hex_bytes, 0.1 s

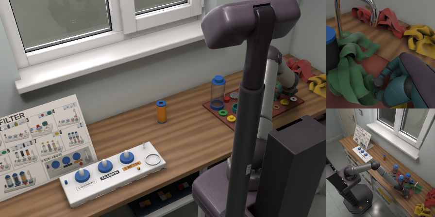R 535 1036 1434, -27 91 30, 75 0 67, 6, tips 15 33 124, 16 63 125, 6 44 65, -10 41 57, -21 41 52. Base. Camera 1868, -2 61 79, 100 4 0

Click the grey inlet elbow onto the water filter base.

7EF7F67B8800800800FFF800800800800800800800800800800800800800800800800800800
